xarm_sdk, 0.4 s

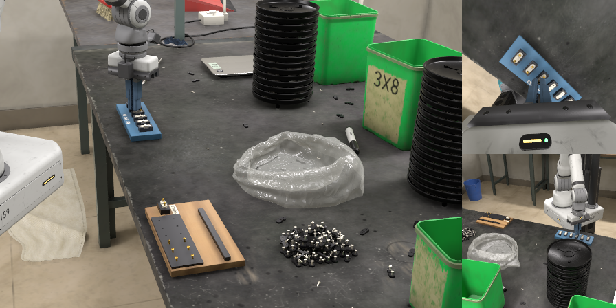R 241 392 806, 0 0 -100, 100 -9 0, 4. Camera 919 -1003 1385, -27 87 -42, 95 31 3
arm.set_servo_cartesian([241.2, 391.6, 805.9, -180.0, 0.0, 84.8])
arm.set_gripper_position(29)

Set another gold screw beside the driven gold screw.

arm.set_servo_cartesian([241.2, 391.7, 805.6, -179.8, 0.3, 78.2])
arm.set_gripper_position(0)
